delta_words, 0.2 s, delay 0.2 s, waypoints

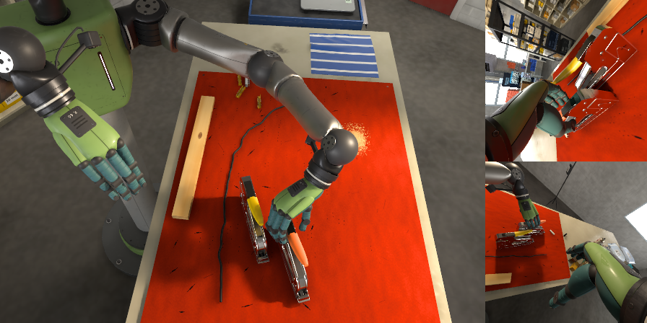R -220 525 352, 0 100 0, 78 0 -62, 96, tips 15 -12 123, 21 106 124, 4 106 125, -13 107 122, -28 104 102. L 110 771 345, 10 90 -42, 97 1 25, 40, tips 15 -20 124, 21 -74 125, 4 -76 125, -12 -77 122, -28 -79 109. Camera 893, 0 82 57, 100 0 0

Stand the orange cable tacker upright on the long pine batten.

R right 0 L down 40 tipaway 2 open 4t500503501i500498500m500499500r500499500l500500500
